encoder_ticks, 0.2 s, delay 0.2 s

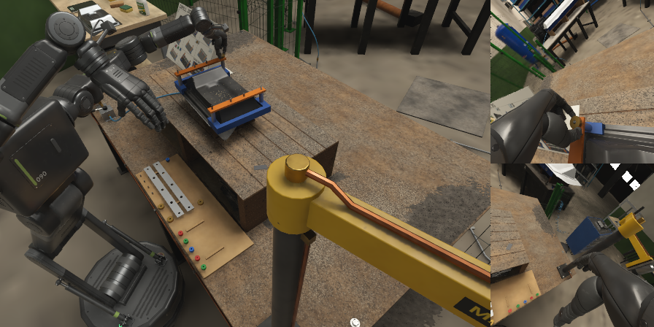R joints 130 3 -80 71 -90 101 -111, 431 71 639, 0 0 -100, 100 0 0, 96, tips 15 -12 123, 21 106 124, 4 106 125, -13 107 122, -28 104 102. L joints -3 92 19 57 55 -79 48, 292 836 395, 0 0 -100, -13 -99 0, 12, tips 15 -28 125, 15 -64 126, 6 -45 76, -10 -41 67, -22 -40 60. Torso joints 376. Base. Camera 885 -399 1090, -27 63 -73, 94 33 -5
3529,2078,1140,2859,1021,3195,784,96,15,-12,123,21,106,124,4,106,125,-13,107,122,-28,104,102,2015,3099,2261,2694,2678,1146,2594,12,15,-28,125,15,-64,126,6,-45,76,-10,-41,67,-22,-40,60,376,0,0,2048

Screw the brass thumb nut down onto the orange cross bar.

3529,2078,1140,2859,1021,3195,784,96,15,-12,123,21,106,124,4,106,125,-13,107,122,-28,104,102,2015,3099,2261,2694,2678,1146,2593,19,15,-22,125,15,-68,126,6,-45,76,-10,-41,67,-21,-40,59,376,0,0,2048
